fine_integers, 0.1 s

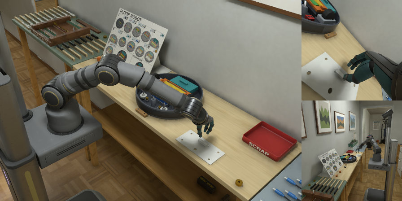R 468 -395 64, 1 0 -100, 100 1 1, 23, tips 13 22 105, 20 57 105, 5 57 105. Base. Camera -317 -985 922, 52 62 -59, 76 -65 1
46848,-39480,6372,22080,22298,66,2267,1251,2189,10467,2034,5726,10538,548,5707,10534,0,0,0

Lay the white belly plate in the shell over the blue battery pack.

46820,-39505,5940,22075,22298,60,2286,1264,2165,10470,2034,5626,10537,541,5744,10522,-1,8,0
